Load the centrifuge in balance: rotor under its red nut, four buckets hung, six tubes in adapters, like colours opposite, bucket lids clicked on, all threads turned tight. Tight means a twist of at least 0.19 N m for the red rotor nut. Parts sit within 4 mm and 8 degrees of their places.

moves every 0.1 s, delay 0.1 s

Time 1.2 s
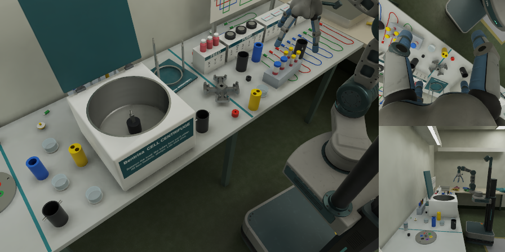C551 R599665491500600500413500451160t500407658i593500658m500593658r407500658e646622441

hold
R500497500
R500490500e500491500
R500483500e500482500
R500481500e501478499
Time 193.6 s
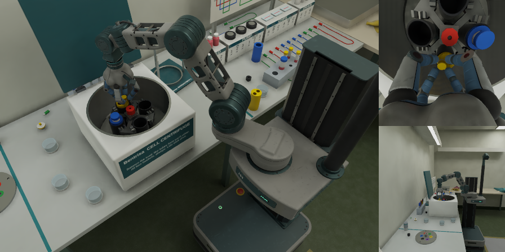C551 R433712460500600500400500504029t500476657i524500657m500524657r477500657e495626432

R500487500
R501475500t500494500i507500500m500507500r493500500
R506473501t500494500r493500500
R512477503
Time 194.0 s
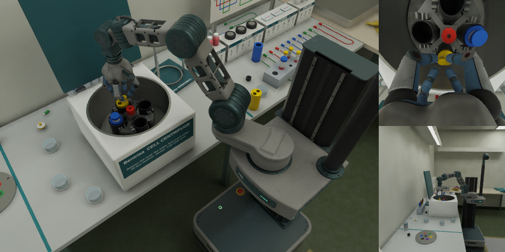C551 R433704460500600500400500504039t500471657i529500657m500529657r471500657e498624431

R525483509t500498500
R537487513
R543490514500499500500e535486503
R542492513
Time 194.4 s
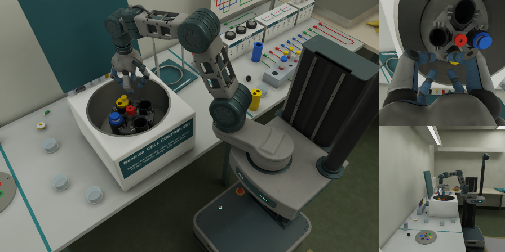C551 R445698464500600500400500504044t500469657i531500657m500532657r468500657e506620431

R543494514
R544494515
R545496515500499499500
R542499514
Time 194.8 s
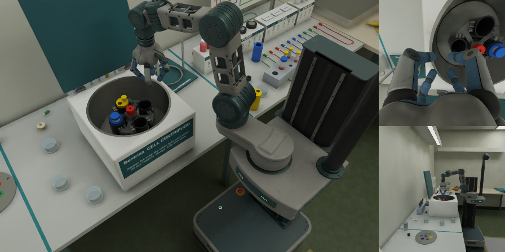C551 R463695470499600500400499503044t500469657i532500657m500532657r468500657e520616431

R529504509
R515508505
R505507502
hold
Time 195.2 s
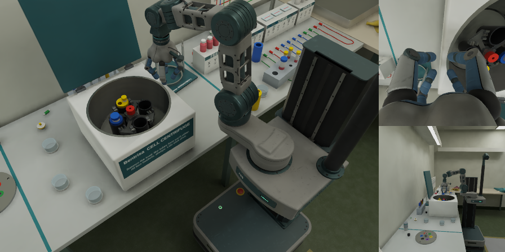C551 R474698474500600500400500502044t500469657i532500657m500532657r468500657e529614430

hold
hold
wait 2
B498500500
B490500500
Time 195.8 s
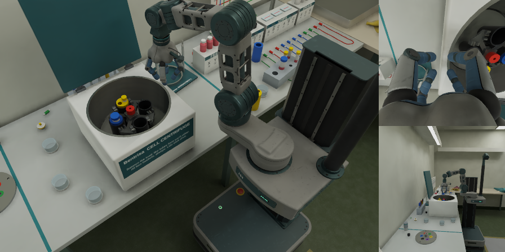C551 R474698474500600500400500502044t500469657i532500657m500532657r468500657e528614431

B480500500
R502500501 B469500500
B460500499
B452500499
